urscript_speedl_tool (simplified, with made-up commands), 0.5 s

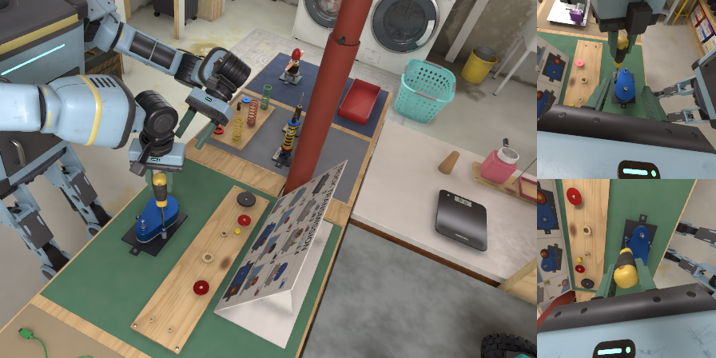R -149 665 586, 1 100 -1, -100 1 -1, 32. L -100 615 708, -43 61 -67, -84 0 54, 55. Base. Camera 884, 12 71 69, 99 -16 0

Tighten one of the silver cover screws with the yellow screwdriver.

right: speedl(in_tool([0.000, 0.002, -0.005, 0.00, 0.00, -1.84]), a=5)
right: rq_move(254)
left: speedl(in_tool([0.000, 0.000, 0.000, 0.00, 0.00, 0.00]), a=5)
left: rq_move(128)
set_base([0.000, 0.000, 0.000])
